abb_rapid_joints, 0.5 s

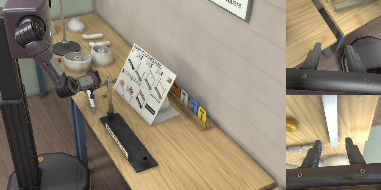R joints 25 6 -75 69 -38 -20 12, 291 193 66, -10 63 -77, -98 -18 -2, 44. L joints -51 88 -74 112 71 3 -125, 70 384 177, 61 -17 -77, -26 -97 0, 44. Torso joints 860. Base. Camera 382 -1884 1430, 9 82 -56, 99 -11 0
T_ROB_R: MoveAbsJ [25.0,6.1,-74.7,68.9,-38.4,-20.3,11.7], vmax, fine, tool0;
T_ROB_R: g_MoveTo 44.2;
T_ROB_L: MoveAbsJ [-50.8,87.9,-74.5,112.1,71.3,2.8,-125.1], vmax, fine, tool0;
T_ROB_L: g_MoveTo 44.3;
Set_torso [859.9];
Set_base [0.0,0.0,0.0];

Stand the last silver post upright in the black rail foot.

T_ROB_R: MoveAbsJ [24.9,5.1,-74.2,67.2,-38.7,-20.0,12.5], vmax, fine, tool0;
T_ROB_L: MoveAbsJ [-50.7,87.6,-74.4,112.1,71.0,2.7,-125.2], vmax, fine, tool0;
Set_base [0.1,0.1,0.0];
